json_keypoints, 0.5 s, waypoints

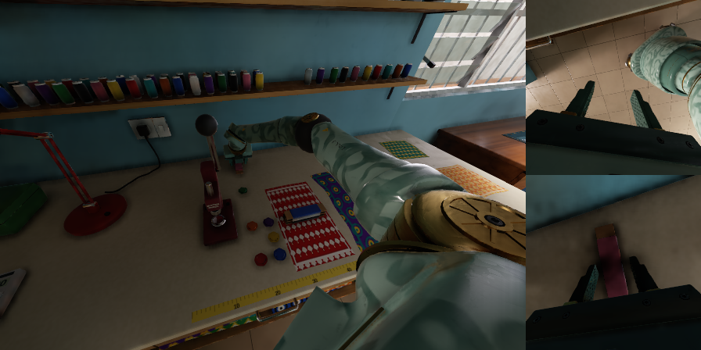R 707 -444 164, 40 -26 -88, -55 -84 -1, 52. L 334 238 266, 0 0 -100, -82 -57 1, 59. Base. Head -45 40. Camera 165 -60 633, 54 -54 -64, -71 -71 0
{"right": {"points": [658.4, -413.0, 269.3, 726.3, -413.4, 164.0, 686.8, -473.9, 163.6]}, "left": {"points": [334.7, 238.9, 385.7, 301.7, 215.8, 265.9, 366.8, 261.1, 265.5]}, "base": [0.0, 0.0, 0.000], "head": [-0.785, 0.697]}

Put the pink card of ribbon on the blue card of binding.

{"right": {"points": [661.1, -413.4, 264.1, 728.6, -414.2, 158.5, 689.1, -474.8, 158.5]}, "left": {"points": [334.5, 238.7, 385.8, 301.6, 215.6, 266.0, 366.7, 261.0, 265.6]}, "base": [-0.1, -0.2, 0.000]}
